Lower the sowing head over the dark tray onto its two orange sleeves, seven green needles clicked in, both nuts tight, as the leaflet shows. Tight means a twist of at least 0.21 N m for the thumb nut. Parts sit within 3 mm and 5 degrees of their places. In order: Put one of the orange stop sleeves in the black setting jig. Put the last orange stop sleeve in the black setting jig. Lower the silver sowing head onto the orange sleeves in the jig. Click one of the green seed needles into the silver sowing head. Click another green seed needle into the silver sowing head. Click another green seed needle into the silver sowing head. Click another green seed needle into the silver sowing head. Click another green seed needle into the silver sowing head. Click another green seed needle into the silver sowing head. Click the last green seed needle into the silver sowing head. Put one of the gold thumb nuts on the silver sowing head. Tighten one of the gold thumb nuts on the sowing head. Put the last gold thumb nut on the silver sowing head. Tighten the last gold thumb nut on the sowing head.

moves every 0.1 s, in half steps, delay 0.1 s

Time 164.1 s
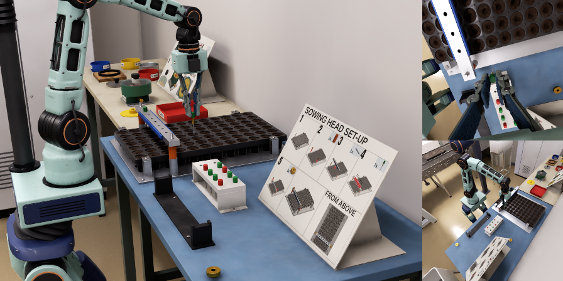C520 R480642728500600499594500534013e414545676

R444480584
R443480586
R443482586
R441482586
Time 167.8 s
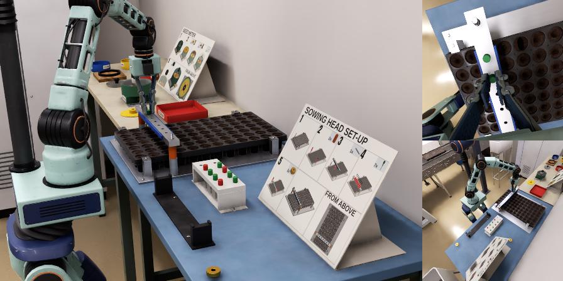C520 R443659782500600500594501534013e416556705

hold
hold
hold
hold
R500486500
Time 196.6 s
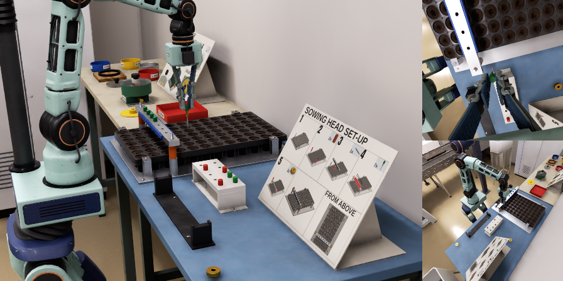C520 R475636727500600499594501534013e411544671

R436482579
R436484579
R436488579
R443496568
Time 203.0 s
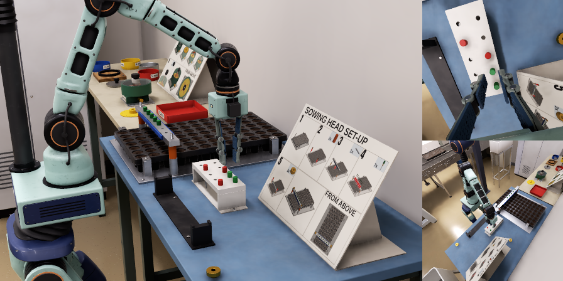C520 R509663672499600501594501534027e432550667

hold
hold
R498508500
R498518500
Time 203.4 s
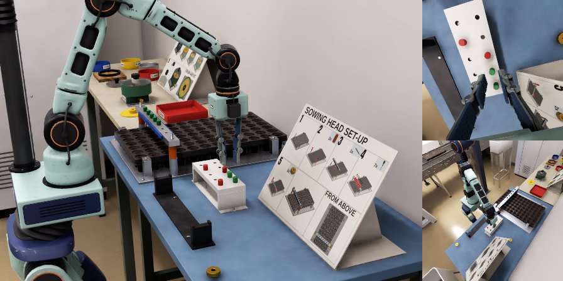C520 R509664672499600500594501534027e433550668

R500530502
R500538502
R500534500
R500524500
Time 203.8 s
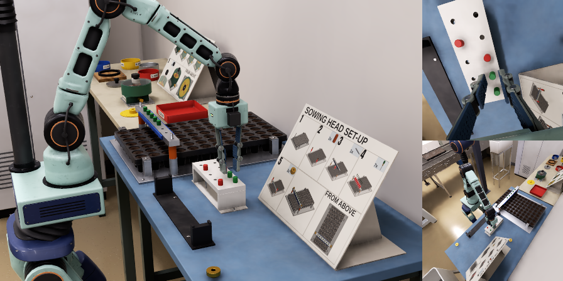C520 R508671672499600500594501534027e435551668

R500512500
hold
hold
hold
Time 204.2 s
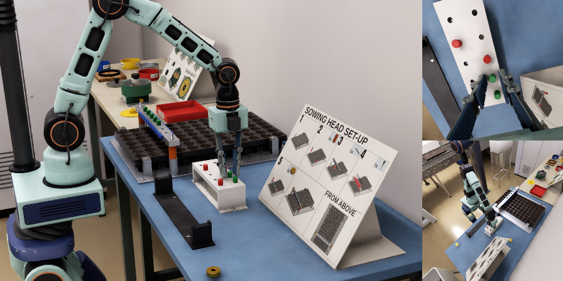C520 R508673672499600500594501534027e437552668

hold
R500500500500500500473
hold
hold
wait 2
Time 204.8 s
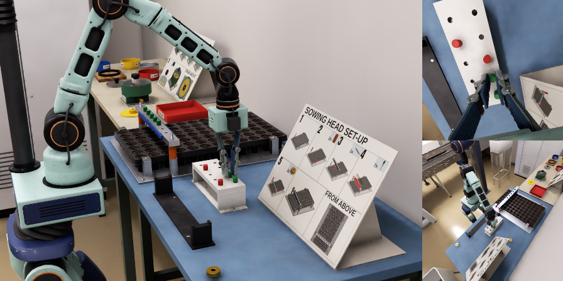C520 R508673672499600500594501534013e437552668

hold
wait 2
R500486500
R500468500
R500448500
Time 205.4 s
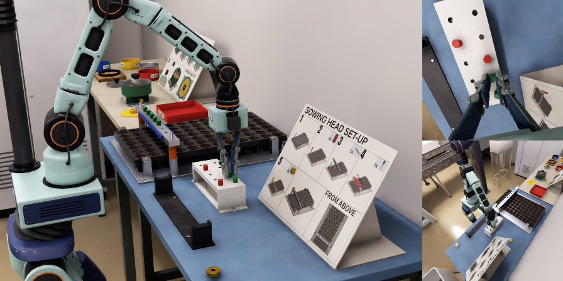C520 R509671672499600500594500534013e435551668

R498438500
R498430504
R491434511
R476442531
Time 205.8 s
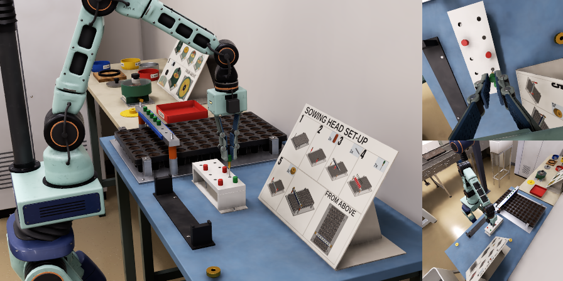C520 R508657673500600500594500534013e427548667

R461452554
R449458568
R444464578500500502500
R442470580
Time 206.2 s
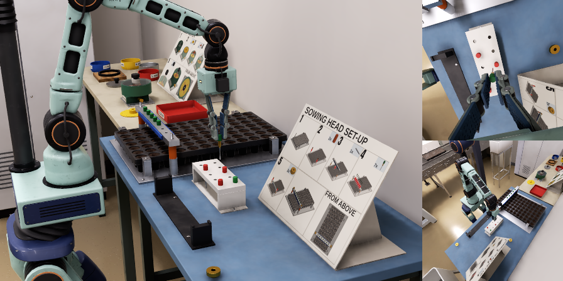C520 R499646685500600500594500534013e417545667

R440476583
R440478583
R442478582
R442478582
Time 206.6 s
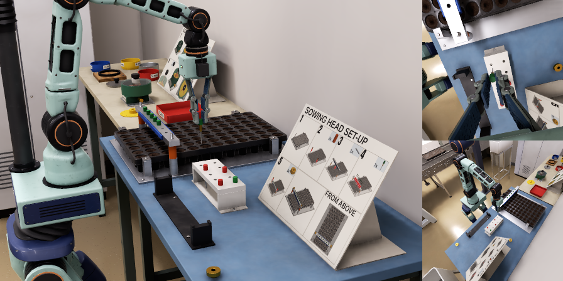C520 R486640703500600499594501534013e409544667

R442478582
R442478582
R439480585
R442484584
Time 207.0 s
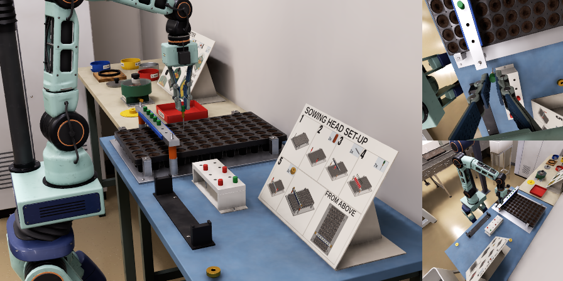C520 R474636719499600499594501534013e407544667

R442486582
R446492576
R454502565
R473514539
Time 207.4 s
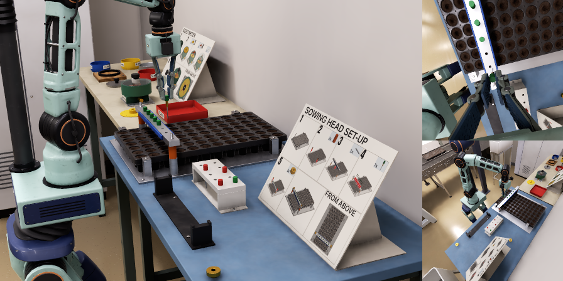C520 R460633739499600499594501534013e408544672

R488520517
R496514503
R500506500
hold
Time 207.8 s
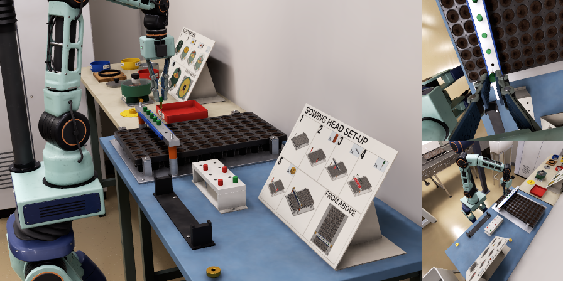C520 R457636742499600499594501534013e409544673

hold
hold
hold
R500514500
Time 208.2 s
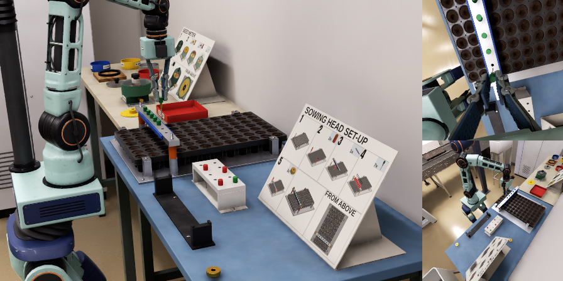C520 R458636742499600500594501534013e409544673

R498530500
R498546500
R500558500
R500560500
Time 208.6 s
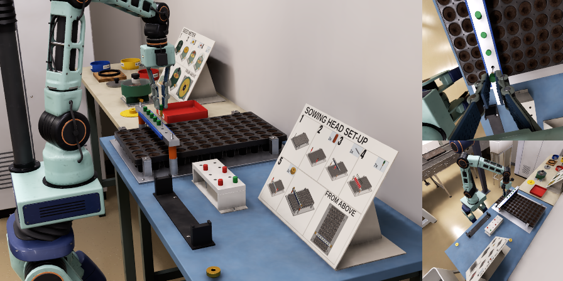C520 R457646742499600499594502534013e411545675

R500556500
R500540500
R500530500
R500524500
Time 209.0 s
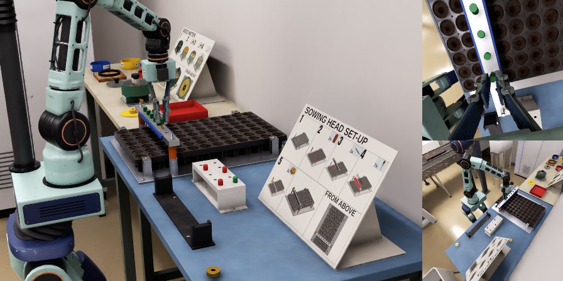C520 R457655742499600499594501534013e414546677

R500522500
R500522500
R500518500
R500518502
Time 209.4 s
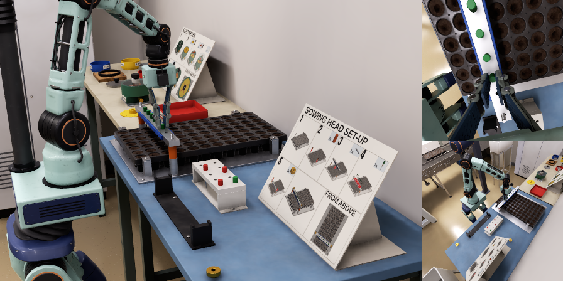C520 R457659742499600500594501534013e415546678

R500516502500500500500
R500504500
R500494500
hold
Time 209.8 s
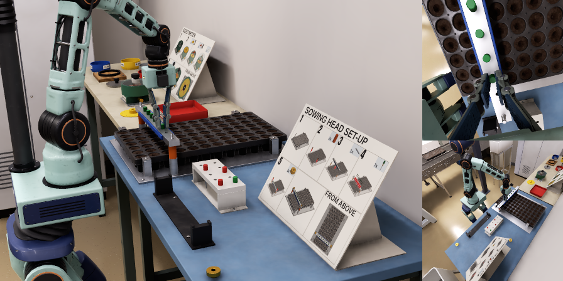C520 R457659742499600500594501534013e415546678

R500492500
hold
hold
R500500500
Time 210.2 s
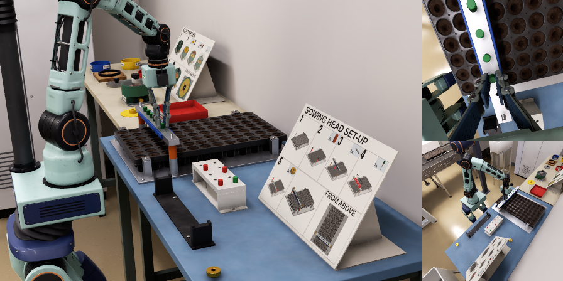C520 R457658742499600500594501534013e415546678

hold
hold
hold
R500496500500500500514
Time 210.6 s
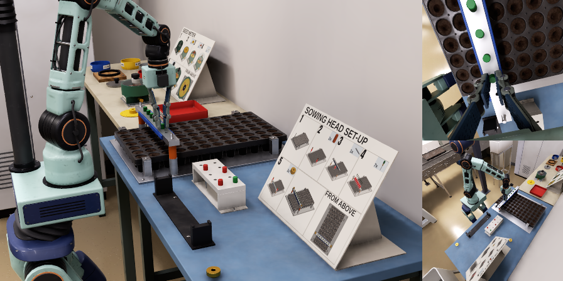C520 R457659742499600500594501534013e415546678

hold
hold
hold
hold
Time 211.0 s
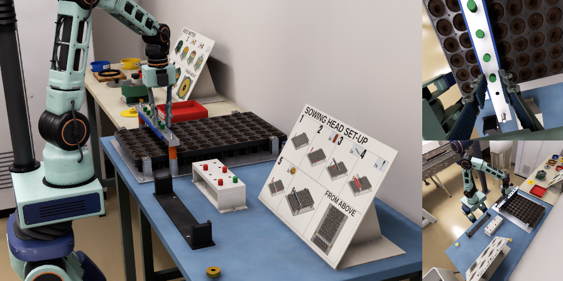C520 R457658742499600500594501534027e415546678

hold
R500486500
R502470498
R514460486
R528464471
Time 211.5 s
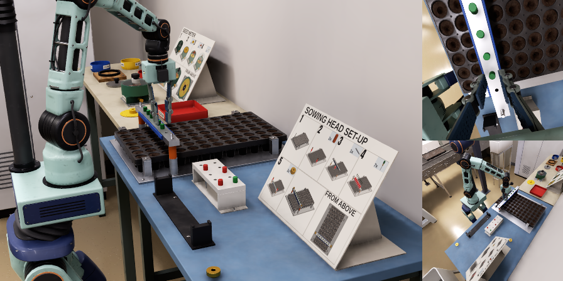C520 R458654742499600500594501534027e413546677

R548476451
R566488436
R575500427
R578506425
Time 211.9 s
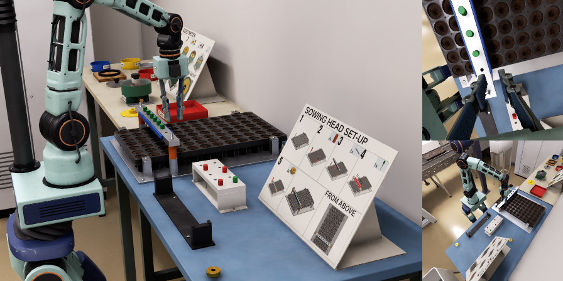C520 R472649728499600500594501534027e413545672

R576510423
R572512424
R568514422
R564514417
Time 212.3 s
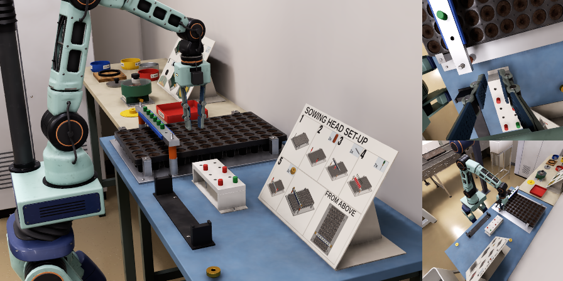C520 R488652711499600501594501534027e418546671

R559514412
R555512408
R550514405
R544514405
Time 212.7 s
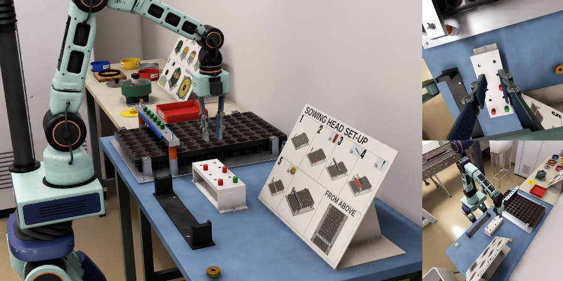C520 R499655694499600501594501534027e423547669

R540516406
R538518406
R537522412498500500500
R531526423
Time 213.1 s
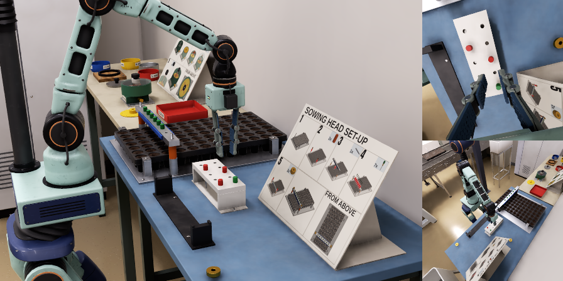C520 R508659673499600501594501534027e429548666

R523526446
R514524471
R505514491
hold
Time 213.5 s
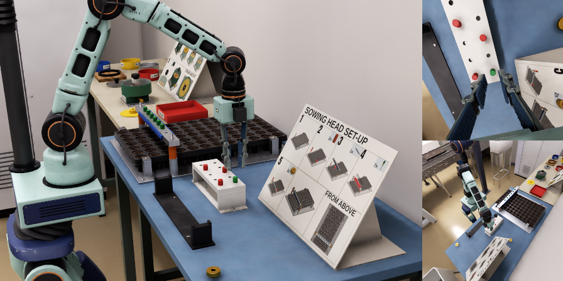C520 R512664663499600501594501534027e436551663

hold
hold
R500508500
R500518500
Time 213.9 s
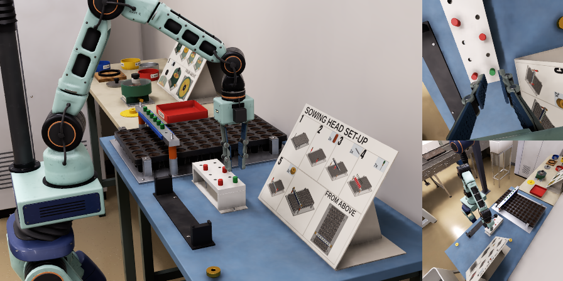C520 R512664663499600500594501534027e435551664

R500530502
R500536502
R498532500
R500522500
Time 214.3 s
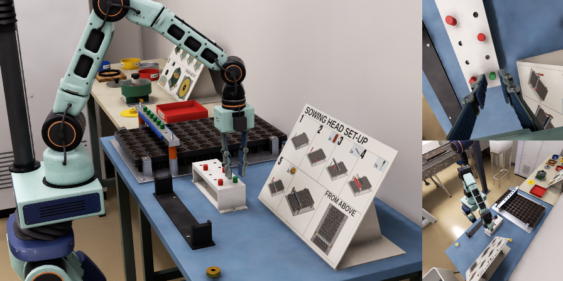C520 R512672663499600500594501534027e439552664

R500510500
hold
hold
R500500500500500500473
R500500500
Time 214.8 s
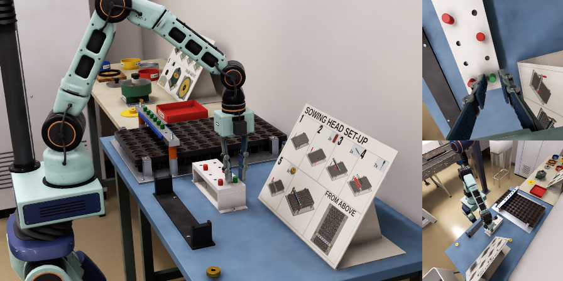C520 R512673663499600500594501534027e439553664

hold
hold
hold
hold
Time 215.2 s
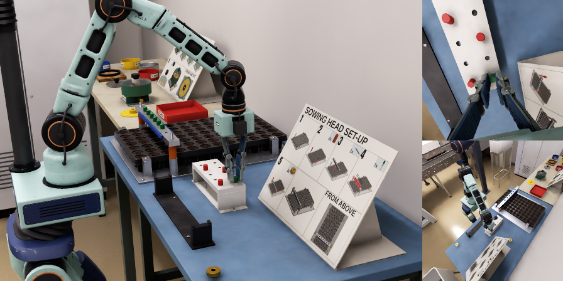C520 R512673663499600500594501534013e440553664

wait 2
R500486500
R500470500
R500450500
R498436500
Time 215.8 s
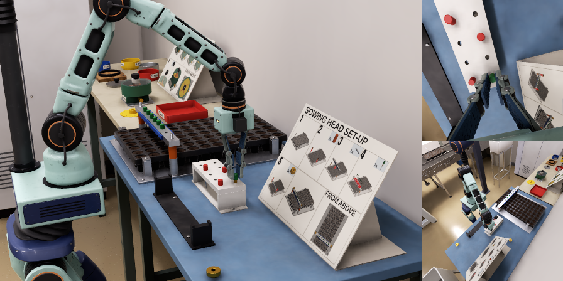C520 R512668663499600500594501534013e436551663

R496430503
R493432509
R478442532
R461452554
